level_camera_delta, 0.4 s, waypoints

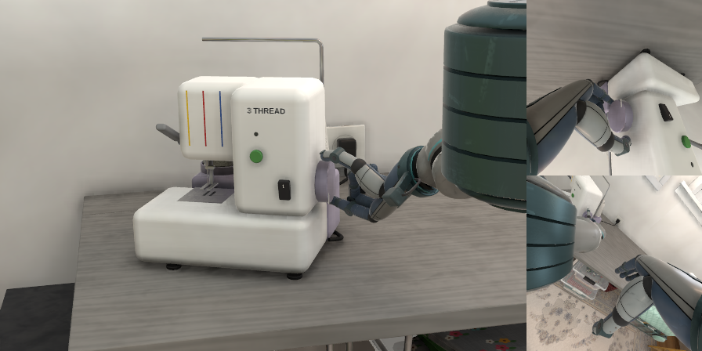R 404 142 739, 0 100 0, -15 0 99, 93, tips 15 -10 122, 21 103 119, 4 105 123, -13 105 119, -28 101 98. L 87 312 1133, -78 -20 59, -12 -88 -45, 41, tips 15 -6 122, 15 -89 122, 6 -36 86, -9 -30 76, -18 -31 68. Camera 435, -1 26 97, 100 3 0

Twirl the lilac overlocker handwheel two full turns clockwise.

R500500500 L504503501577474447501t500500500i500499500m500499501r500500501l500499502
